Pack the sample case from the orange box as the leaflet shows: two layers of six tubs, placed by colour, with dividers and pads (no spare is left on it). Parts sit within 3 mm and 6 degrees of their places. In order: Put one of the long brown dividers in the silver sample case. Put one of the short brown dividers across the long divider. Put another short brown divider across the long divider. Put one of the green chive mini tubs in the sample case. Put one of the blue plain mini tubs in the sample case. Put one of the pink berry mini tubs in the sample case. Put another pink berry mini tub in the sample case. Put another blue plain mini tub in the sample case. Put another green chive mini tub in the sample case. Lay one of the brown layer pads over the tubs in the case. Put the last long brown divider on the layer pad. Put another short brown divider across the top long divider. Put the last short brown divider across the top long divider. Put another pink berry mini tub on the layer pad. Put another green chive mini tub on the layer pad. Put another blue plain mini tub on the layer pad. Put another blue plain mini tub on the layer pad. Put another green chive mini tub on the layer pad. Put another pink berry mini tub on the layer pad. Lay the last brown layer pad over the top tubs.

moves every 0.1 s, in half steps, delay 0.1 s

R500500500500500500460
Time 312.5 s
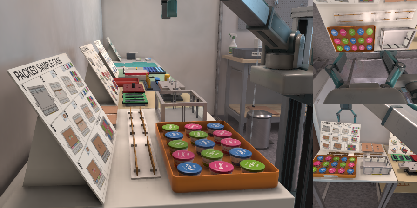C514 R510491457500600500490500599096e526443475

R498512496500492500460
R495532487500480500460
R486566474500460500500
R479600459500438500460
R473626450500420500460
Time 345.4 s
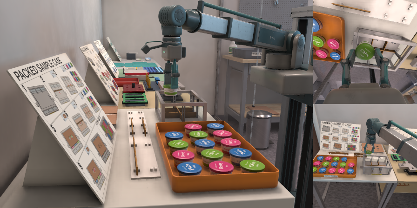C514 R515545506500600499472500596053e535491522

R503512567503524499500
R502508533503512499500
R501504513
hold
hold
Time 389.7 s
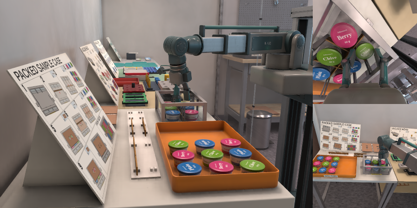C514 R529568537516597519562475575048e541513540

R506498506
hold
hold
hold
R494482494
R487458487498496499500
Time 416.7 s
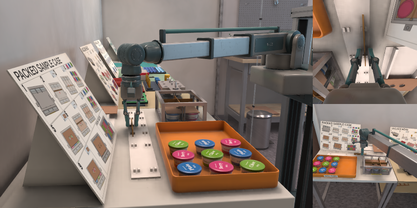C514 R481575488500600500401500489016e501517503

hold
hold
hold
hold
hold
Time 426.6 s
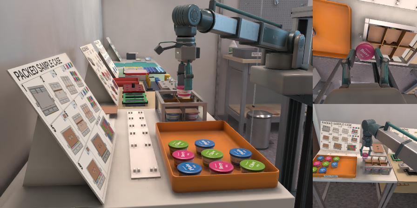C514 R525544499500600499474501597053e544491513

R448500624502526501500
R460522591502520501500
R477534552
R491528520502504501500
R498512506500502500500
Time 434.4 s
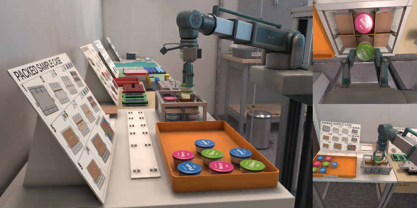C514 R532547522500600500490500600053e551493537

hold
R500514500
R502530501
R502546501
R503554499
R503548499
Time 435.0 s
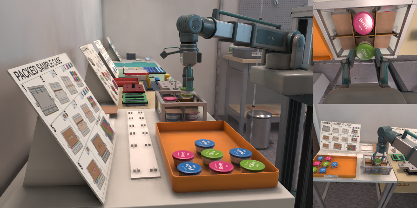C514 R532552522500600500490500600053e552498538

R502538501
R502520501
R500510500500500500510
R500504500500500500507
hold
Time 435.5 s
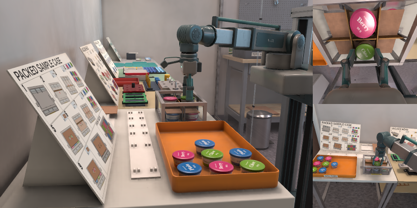C514 R532560522500600500490500600053e552504538

hold
hold
hold
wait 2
R501482498
R500464493500498500500
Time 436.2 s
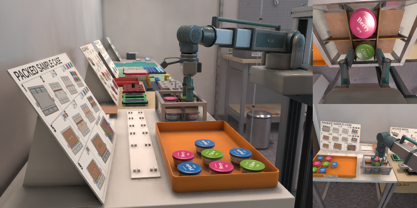C514 R532560523500600500490500600060e552504538

R501450460500490500500
R502450422500480500500
R502468386500470500500
R503488367500466500500
R503506360500464500500
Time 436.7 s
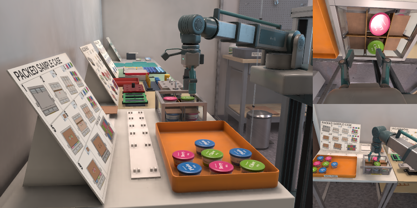C514 R532551511500600500480500598060e551497527

R504514358500464500500
R504518358500464500500
R504520358500466500500
R503522360500466500500
R503520360498464499500
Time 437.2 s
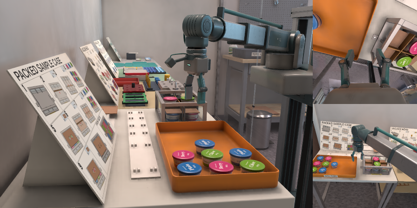C514 R533553478500600501453499588060e550499496

R503520360498464499500
R503524360498466499500
R503534367500466500500
R505540378500470500500
R503540413500478500500
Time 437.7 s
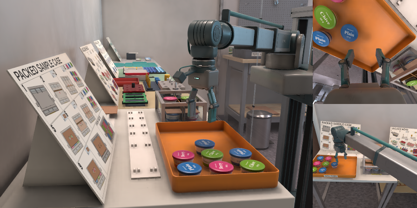C514 R534559446500600501430500572060e548503466

R501536448497486501500
R500524478
hold
R501502498
R500500500500500500500
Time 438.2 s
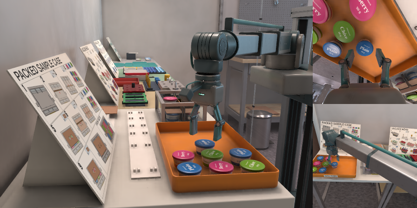C514 R534566433500600500423500564060e548510454

hold
R500502500
R500516500
R500530500
R500530500
R500520500
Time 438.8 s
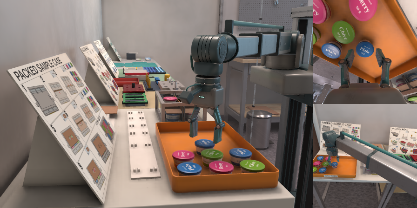C514 R534569433500600500423500564060e548512454

hold
R500504500
R500502500500500500489
hold
hold
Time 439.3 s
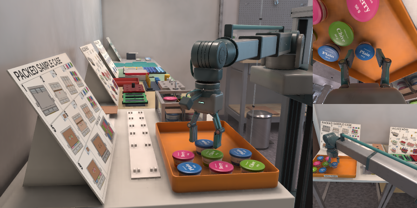C514 R534571433500600500423500564060e548514454

hold
hold
hold
R500482500
R500460507
R494436537502500501500
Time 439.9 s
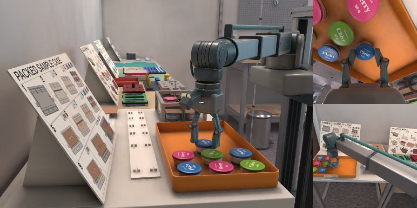C514 R534571433500600500423500564052e548514454

R487424573502500504500
R481428608506500506500
R477442627506500506500
R476456636507500507500
R474464642507500507500
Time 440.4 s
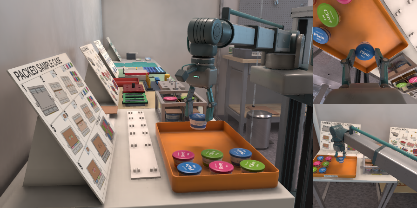C514 R531556451497600502423496563052e548500469

R474466642507500507500
R474468642507500507500
R474470642507500507500
R474468642507500507500
R476468643509500508500
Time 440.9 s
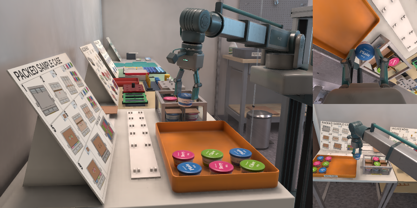C514 R525548483491599507423489563052e547494497

R476468643509500508500
R476472643507500507500
R474476642507500507500
R475492640506500509500
R477510627507500507500
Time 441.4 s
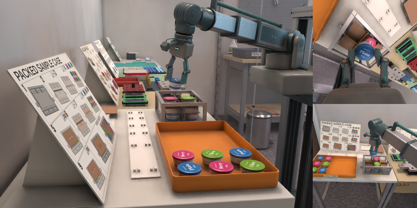C514 R520541513486598512424482562052e547489525

R485528591506500506500
R490536551
R497528519
hold
hold
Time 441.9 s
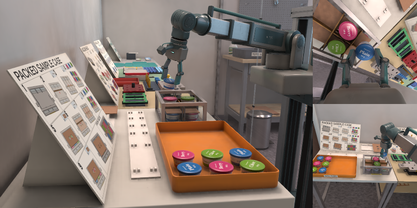C514 R516546535482597515425476561052e547494541

R500500500
hold
R500502500
R500514500
R499530502
R498546503
R498554503
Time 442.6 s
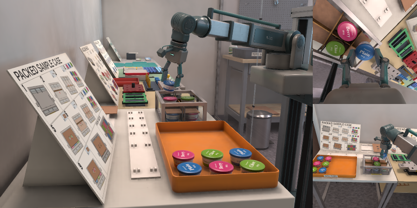C514 R516549535482597515425476561052e547496541

R496548502
R499538502
R499520502
R500510500500500500510
R500504500500500500504
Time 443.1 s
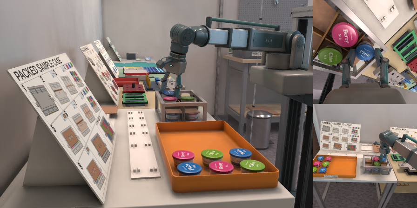C514 R515559536482597515425476561052e547505541

hold
hold
hold
hold
R499500502500500500492
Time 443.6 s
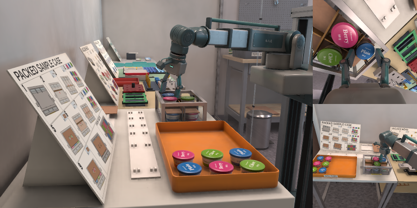C514 R515559536482597515425476561056e547505541

R495498504
R494498506
R494498506
hold
hold
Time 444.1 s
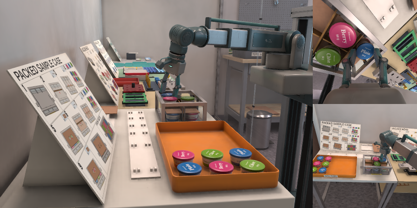C514 R515559537482597515425476561048e546505542

hold
R505484496
R512462489
R523430477500502500500
R533410462500502500511
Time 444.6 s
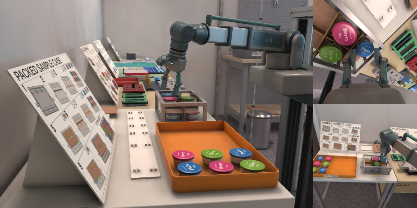C514 R516554536482597515425476561048e546502542

R541426429498502499500
R544460395496502495500
R542494369494504494500
R541512361494504494500
R541520361494504494500
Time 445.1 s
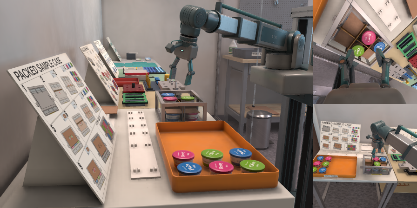C514 R525543515484598513426479564059e552491527

R542522362493502493500
R541524361493502493500
R541524361493504493500
R540524363493504493500
R540524363493504493500
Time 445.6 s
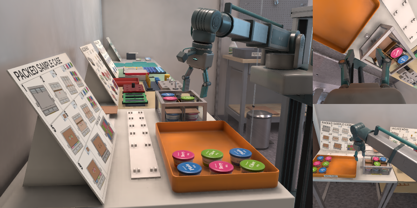C514 R534549483489599510427486567059e556495499

R540522363493502493500
R540524363494502494500
R540524363493504496500
R540524363492504494500
R540524363493504493500
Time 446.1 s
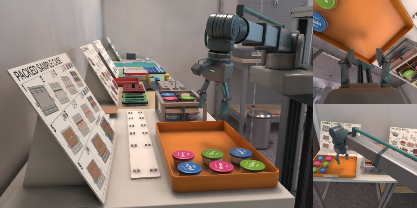C514 R544554451494600505428492569059e560499472

R540528365493504493500
R538536369494504494500
R535542381494502494500
R525542413
R516538448497500498500
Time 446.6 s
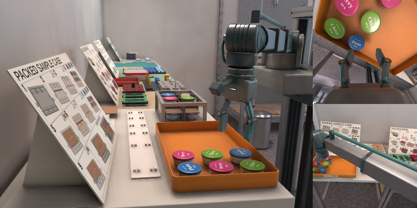C514 R552561424499600502430498571059e564505445

R507526478
hold
hold
hold
R500516500
R500530500
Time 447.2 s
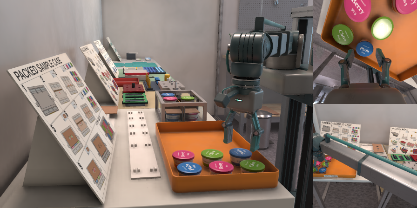C514 R554566417500600500430500571059e565510439

R500532500
R500520500
hold
hold
R500502500500500500490
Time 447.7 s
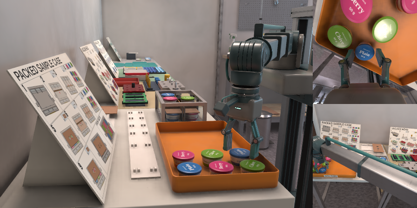C514 R554571417500600500430500571059e565514439

hold
hold
hold
hold
hold
